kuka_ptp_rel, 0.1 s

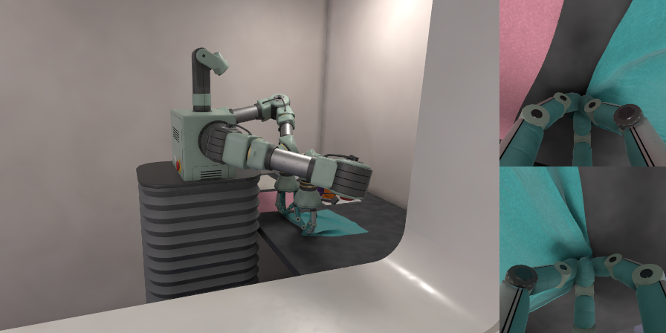R joints 79 51 -95 137 -137 104 27, 334 -206 897, 0 0 -100, -88 -47 0, 7, tips 0 -10 145, 13 8 144, 9 -3 141. L joints 104 1 -120 118 -109 68 58, 342 -30 900, 0 0 -100, 80 -60 0, 0, tips 0 2 146, 6 -6 149, -9 -6 143. Torso joints 389. Base. Camera -227 -1183 1396, 33 91 -24, 94 -34 1

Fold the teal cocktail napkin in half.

R: PTP_REL {A1 0.03, A2 0.10, A3 0.01, A4 0.14, A5 0.01, A6 0.03, A7 0.03}
R: GRIP(8.0)
R: SET_thumb({thumb_x 0.0, thumb_y -4.4, thumb_z 1.9})
R: SET_index({index_x 3.9, index_y 2.5, index_z 2.6})
R: SET_middle({middle_x -5.9, middle_y 4.1, middle_z 5.4})
L: PTP_REL {A1 -0.02, A2 0.07, A3 -0.05, A4 0.17, A5 -0.14, A6 -0.02, A7 0.15}
L: GRIP(16.4)
L: SET_thumb({thumb_x 0.0, thumb_y 6.3, thumb_z 3.5})
L: SET_index({index_x 5.7, index_y -3.4, index_z 5.3})
L: SET_middle({middle_x -4.1, middle_y -2.4, middle_z 3.2})
